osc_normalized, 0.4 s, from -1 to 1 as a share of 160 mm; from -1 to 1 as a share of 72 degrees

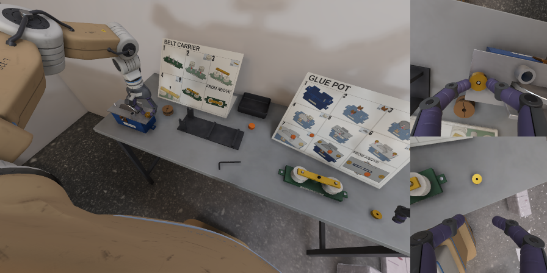R 338 -429 985, 20 -14 -97, -40 -91 5, 39, tips 0 -28 146, 0 28 146. L 457 465 939, 0 0 -100, -24 97 0, 20, tips 0 19 145, 0 -18 146. Base. Head 23 53. Camera 88 29 1439, 55 24 -80, 39 -92 0

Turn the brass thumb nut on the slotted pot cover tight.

[-0.001, -0.003, -0.001, 0.000, 0.000, 0.000, 0.37, 0.000, 0.000, 0.000, 0.000, 0.000, 0.000, 0.000, -0.003, 0.000, 0.003, 0.001, -0.709, 0.91, 0.000, 0.003, 0.006, 0.000, -0.008, 0.005, 0.000, 0.000, 0.000, 0.000, 0.000]
